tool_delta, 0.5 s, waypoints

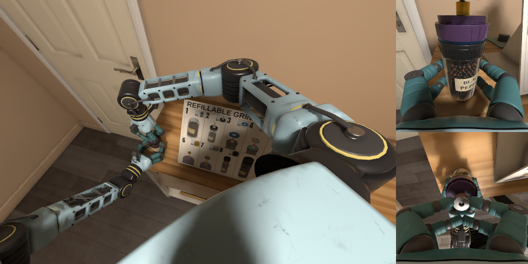R -196 535 322, -2 100 -5, 90 -1 -44, 18, tips 19 -18 108, 19 17 109, -19 6 108, -19 -6 108. L -190 625 336, 44 17 88, 89 0 -45, 49, tips 18 32 131, 19 -33 131, -19 -34 131, -19 33 131. Base. Head -35 57. Camera 1554, 0 84 55, 100 0 0

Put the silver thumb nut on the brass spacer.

R513482501508500652485t500503498i500496498m500496497r500504497 L498500501500500500485t500468490i501550473m501551473r501450472 B500500500 E501500
